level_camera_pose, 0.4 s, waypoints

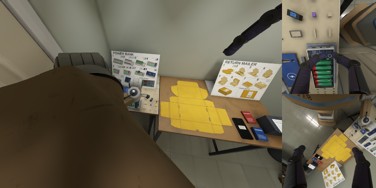R 202 84 105, 0 100 0, -50 0 87, 126, tips 0 -74 146, 0 74 147. L -29 637 383, -1 100 0, -15 0 -99, 15, tips 0 16 146, 0 -15 146. Base. Head 60 52. Camera 684, 0 79 61, 100 0 0
R550521276500600500450500587126t500500500i500500500 L493659346499600500485500401015t500500500i500500500 B500500500 E500500

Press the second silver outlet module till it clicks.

L492661342500600499485499401015t500499500
